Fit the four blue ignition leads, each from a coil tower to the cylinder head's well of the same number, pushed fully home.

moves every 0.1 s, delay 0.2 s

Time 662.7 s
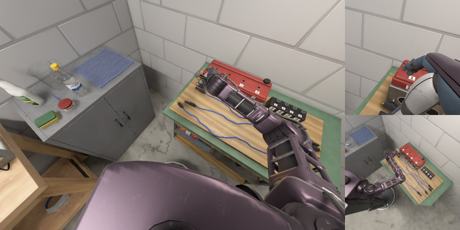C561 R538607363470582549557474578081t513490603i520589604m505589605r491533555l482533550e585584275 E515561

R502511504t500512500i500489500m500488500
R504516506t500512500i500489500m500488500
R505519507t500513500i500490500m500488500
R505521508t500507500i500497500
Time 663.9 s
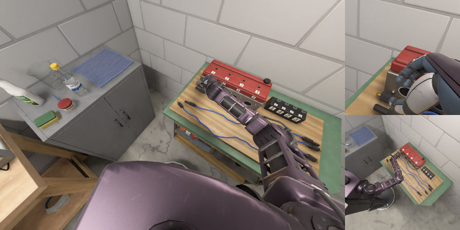C561 R545627372470582549557474578026t513521604i520559605m505560605r492534555l482533550e580589275 E515561

R506519509
R505517508
R504513506
R503509504
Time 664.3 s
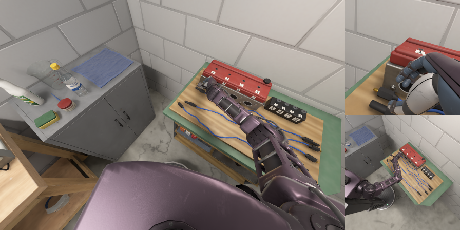C561 R547635376470582549557474578031t513518604i520561605m505561605r492534556l482533550e576592276 E515561

R502505502
R500502501
hold
hold
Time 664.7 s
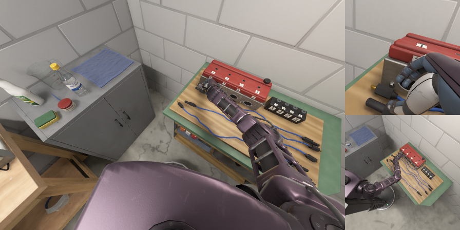C561 R549639378470582549557474578031t513518604i520561605m505561605r492534556l482533550e573593277 E515561

hold
R497500503501503498500t500504500i500498500m500498500
R495502508503506497500t501515497i499493499m500493498r500500498l501500498
R491505514506510494500t500505499i500498499m500498499r500500499l501500500
R489507516508513493500t501516495i499491498m500492497r500500498l500500498
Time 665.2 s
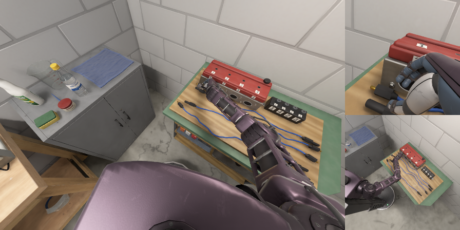C561 R548639380473582551559472576024t513522604i520558605m505559605r492534555l482533550e570594278 E515561

R488509515508513493500t499494502i501501501m500501502r500500501l500500501
R491509511507510494500m500501502
R495509506m500503502
R497507501
